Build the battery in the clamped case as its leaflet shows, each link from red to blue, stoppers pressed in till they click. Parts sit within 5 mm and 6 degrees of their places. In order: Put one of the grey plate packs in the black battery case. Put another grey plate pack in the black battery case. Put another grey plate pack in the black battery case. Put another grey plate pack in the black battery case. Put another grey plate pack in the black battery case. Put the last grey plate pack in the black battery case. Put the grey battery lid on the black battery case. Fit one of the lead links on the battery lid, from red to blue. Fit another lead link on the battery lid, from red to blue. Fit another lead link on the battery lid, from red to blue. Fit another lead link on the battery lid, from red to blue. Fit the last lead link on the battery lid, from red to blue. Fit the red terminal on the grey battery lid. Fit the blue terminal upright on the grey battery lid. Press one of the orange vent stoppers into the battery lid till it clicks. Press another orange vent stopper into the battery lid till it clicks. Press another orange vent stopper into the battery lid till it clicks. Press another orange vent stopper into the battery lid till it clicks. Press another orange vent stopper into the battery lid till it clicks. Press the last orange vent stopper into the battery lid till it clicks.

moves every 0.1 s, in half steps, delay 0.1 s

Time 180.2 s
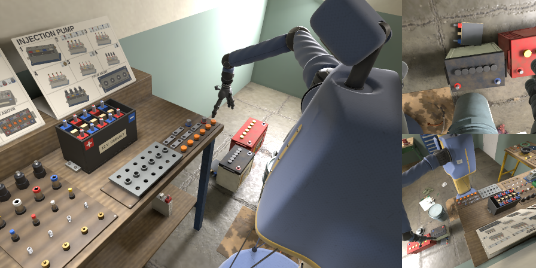C537 R557750650500600500570500572153t500408676i515590678m485590678e631606594

R503524500e486524500
R500518500e482516502
Re484514502
hold
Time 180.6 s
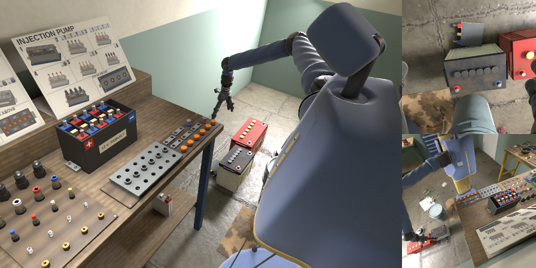C537 R557755650500600500570500572153t500408676i515590678m485590678e632611594

hold
R501504501
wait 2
R503504500
R503510500e484506502
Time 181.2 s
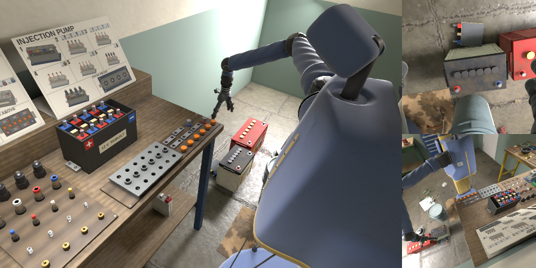C537 R557755650500600500570500572153t500408676i515590678m485590678e632612594

R501516501
R501522501e487522502
R501528499e489530500
R504538498e490542502
